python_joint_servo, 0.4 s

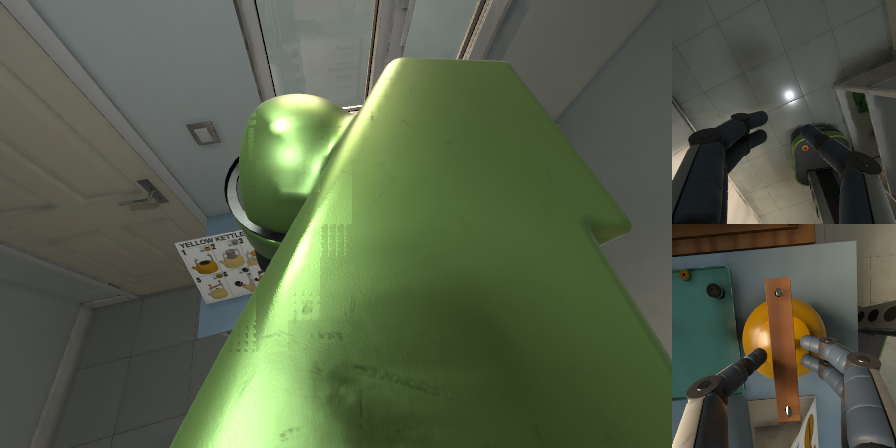R joints 87 -25 128 -1 -62 158, 59 -522 188, -26 -7 -96, -33 94 2, 36, tips 0 -27 145, 12 26 146, -12 26 146. L joints 13 27 65 39 -101 69, 623 267 148, 10 -2 -99, -18 -98 0, 36, tips 0 27 146, 12 -26 147, -12 -26 147. Torso joints 758. Base. Head -85 57. Camera 39 -70 971, 5 -55 -83, -100 -9 0
right.servo_j([1.522, -0.431, 2.234, -0.018, -1.084, 2.757])
right.gripper.move(0.036)
right.move_thumb(0.000, -0.027, 0.145)
right.move_index(0.012, 0.026, 0.146)
right.move_middle(-0.012, 0.026, 0.146)
left.servo_j([0.222, 0.463, 1.128, 0.689, -1.766, 1.203])
left.gripper.move(0.036)
left.move_thumb(0.000, 0.027, 0.146)
left.move_index(0.012, -0.026, 0.147)
left.move_middle(-0.012, -0.026, 0.147)
torso.move(0.758)
base.move(0.000, 0.000, 0.000)
head.move(-1.483, 0.986)

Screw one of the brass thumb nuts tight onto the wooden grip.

right.servo_j([1.521, -0.404, 2.346, -0.018, -1.225, 2.756])
right.gripper.move(0.037)
left.servo_j([0.222, 0.463, 1.131, 0.689, -1.768, 1.204])
left.move_thumb(0.000, 0.027, 0.145)
left.move_index(0.012, -0.026, 0.146)
left.move_middle(-0.012, -0.026, 0.146)
torso.move(0.714)
